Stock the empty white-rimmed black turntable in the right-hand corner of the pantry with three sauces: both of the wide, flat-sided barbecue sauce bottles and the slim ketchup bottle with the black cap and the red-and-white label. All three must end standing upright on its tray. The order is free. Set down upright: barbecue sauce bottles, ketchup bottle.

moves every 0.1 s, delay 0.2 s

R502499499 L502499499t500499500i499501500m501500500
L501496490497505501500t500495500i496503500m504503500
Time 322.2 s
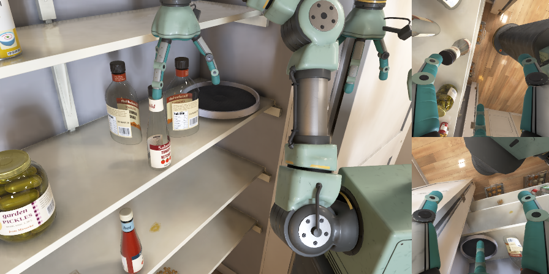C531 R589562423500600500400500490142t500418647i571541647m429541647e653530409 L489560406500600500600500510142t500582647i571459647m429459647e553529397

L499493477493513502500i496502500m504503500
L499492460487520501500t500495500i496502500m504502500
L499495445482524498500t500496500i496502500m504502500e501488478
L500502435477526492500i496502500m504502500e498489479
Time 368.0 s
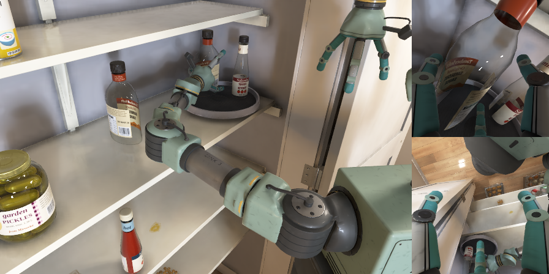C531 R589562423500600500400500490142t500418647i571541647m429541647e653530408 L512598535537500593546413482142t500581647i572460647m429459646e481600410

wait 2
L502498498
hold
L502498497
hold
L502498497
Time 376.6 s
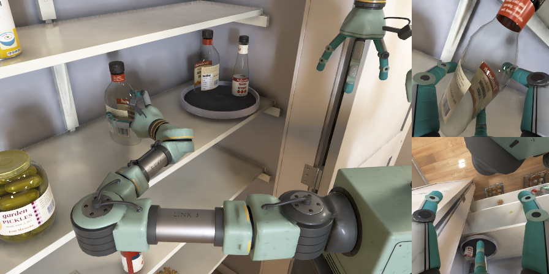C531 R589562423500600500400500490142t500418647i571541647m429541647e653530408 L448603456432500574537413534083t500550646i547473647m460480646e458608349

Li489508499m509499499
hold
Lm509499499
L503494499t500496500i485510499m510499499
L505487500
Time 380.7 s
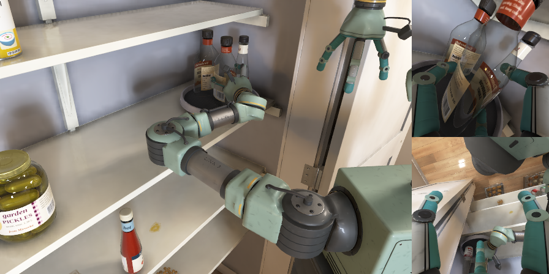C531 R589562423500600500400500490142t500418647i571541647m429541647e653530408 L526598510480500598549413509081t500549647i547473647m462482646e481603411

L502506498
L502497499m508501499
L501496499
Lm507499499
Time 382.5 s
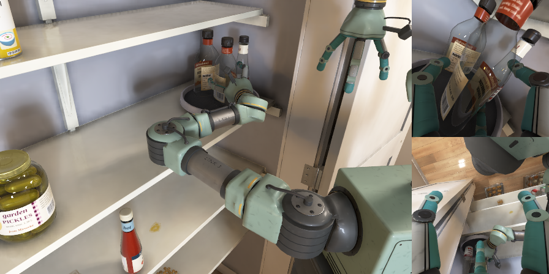C531 R589562423500600500400500490142t500418647i571541647m429541647e653530408 L527599509480500598549413509128t500571647i566462647m440467648e482603411

L504494496t500506499
L506493488t500503500
L508491477t500501500
L511489462
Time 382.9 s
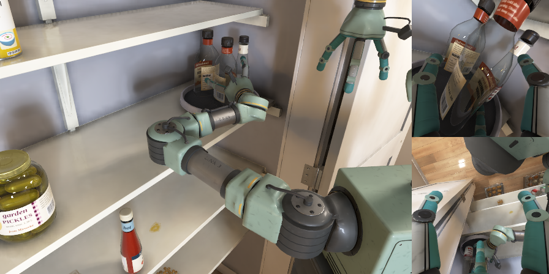C531 R589562423500600500400500490142t500418647i571541647m429541647e653530408 L528598508480500598549413510142t500583646i571460647m428459647e482603411

L513488451
L511490444499505501500
L507493445500510501500
L501496453500514501500
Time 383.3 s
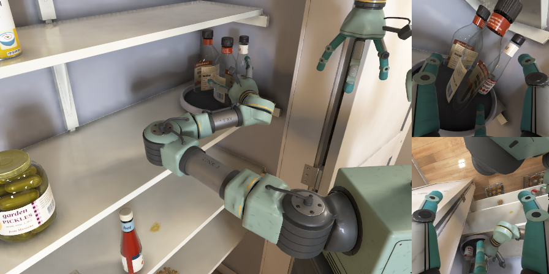C531 R589562423500600500400500490142t500418647i571541647m429541647e653530408 L531595496481500598549413509142t500582647i571460647m428459647e479602408

L498498463500516500500
L496498472500516500500
L495498478500515500500
L495497482500515500500
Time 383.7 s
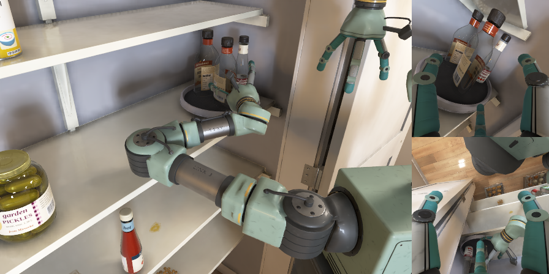C531 R589562422500600500400500490142t500418647i571541647m429541647e653530408 L530594483496500600550413502142t500582647i571460647m428459647e470602395

L495497484500514500500
L495497486500513500500
L495497487500512500500
L496497489500510500500
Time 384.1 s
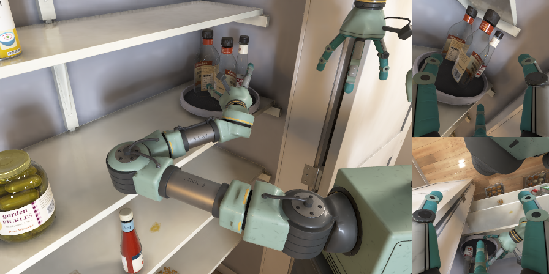C531 R589562423500600500400500490142t500418647i571541647m429541647e653530408 L528594478511500599550413495142t500582647i571460647m428459647e464603382

L497497491500508500500
hold
L500498496500503500500
hold
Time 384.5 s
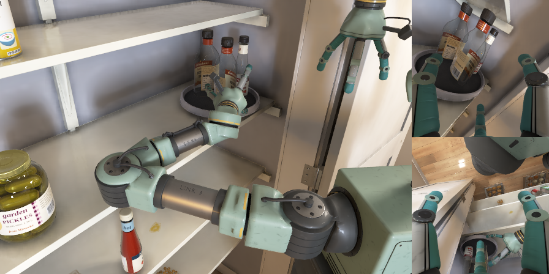C531 R589562423500600500400500490142t500418647i571541647m429541647e653530408 L527594476520500598549413490142t500582647i571460647m428459647e462604375

hold
hold
hold
hold
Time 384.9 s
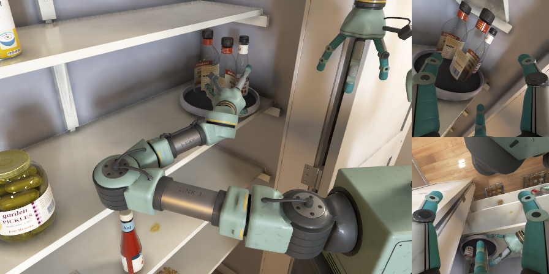C531 R589562423500600500400500490142t500418647i571541647m429541647e653530408 L527594475522500598549413489142t500582647i571460647m429459647e461604373

hold
hold
hold
hold
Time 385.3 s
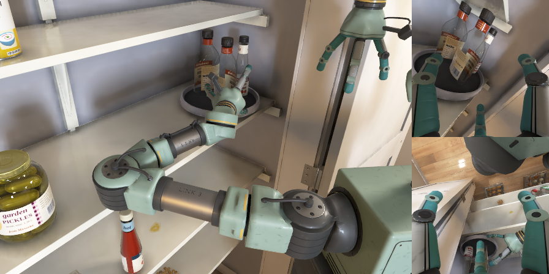C531 R589562423500600500400500490142t500418647i571541647m429541647e653530408 L527594475522500598549413489142t500582647i571460647m429459647e461604373

hold
hold
hold
hold
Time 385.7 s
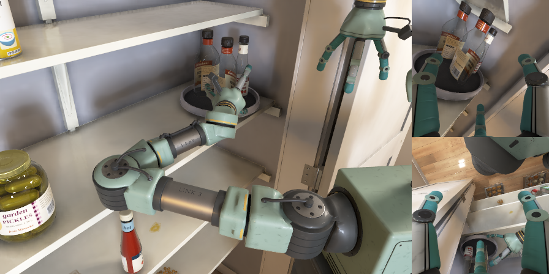C531 R589562423500600500400500490142t500418647i571541647m429541647e653530408 L527594475522500598549413489142t500582647i571460647m428459647e461604373

done
